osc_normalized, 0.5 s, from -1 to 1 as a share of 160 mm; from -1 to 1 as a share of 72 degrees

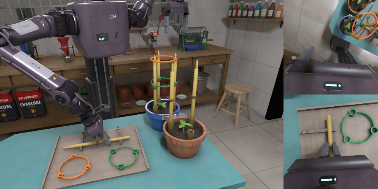R 418 -182 809, 15 40 -91, 93 -36 -1, 13. L 354 267 1239, 0 0 -100, 0 -100 0, 110. Base. Camera 1044 -395 1324, -76 49 -42, 56 83 -4

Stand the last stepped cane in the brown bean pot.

[0.008, 0.006, 0.135, 0.000, 0.000, -0.008, 0.99, 0.000, 0.001, 0.000, 0.000, 0.000, 0.000, -1.00, 0.000, 0.000, 0.000]
